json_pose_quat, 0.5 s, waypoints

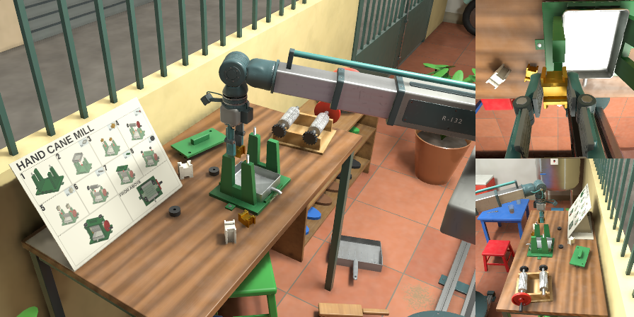R 696 267 187, 0 0 -100, 2 -100 0, 27. Camera 77 1194 883, 46 -70 -55, -84 -55 0
{"arm": {"position": [0.696, 0.267, 0.187], "rotation": [0.001, -1.000, -0.011, -0.002], "gripper": 0.027}}

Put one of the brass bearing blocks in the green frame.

{"arm": {"position": [0.695, 0.261, 0.128], "rotation": [0.000, -1.000, 0.001, -0.004], "gripper": 0.015}}
